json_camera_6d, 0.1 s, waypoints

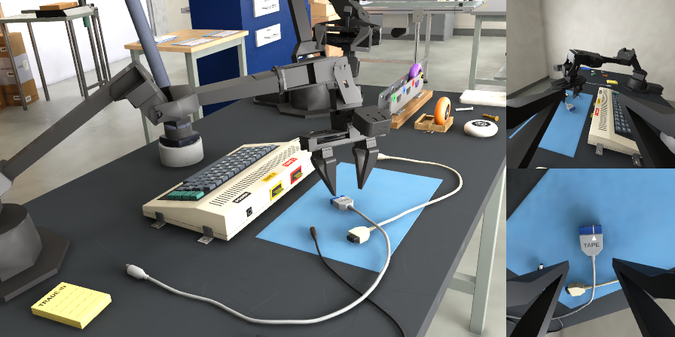R 165 31 871, 14 97 21, 91 -20 35, 52. L 173 -253 1043, -38 51 -77, -92 -14 36, 66. Camera 442, -8 -91 -41
{"right": {"position": [0.165, 0.031, 0.871], "rotation": [-0.382, -0.143, 0.913, 0.914, -0.205, 0.350], "gripper": 0.052}, "left": {"position": [0.173, -0.253, 1.043], "rotation": [-0.079, -0.846, -0.527, -0.920, -0.141, 0.365], "gripper": 0.066}}

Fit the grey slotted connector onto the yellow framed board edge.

{"right": {"position": [0.166, 0.035, 0.873], "rotation": [-0.382, -0.146, 0.913, 0.914, -0.207, 0.349], "gripper": 0.053}, "left": {"position": [0.173, -0.253, 1.043], "rotation": [-0.078, -0.847, -0.527, -0.920, -0.142, 0.364], "gripper": 0.066}}
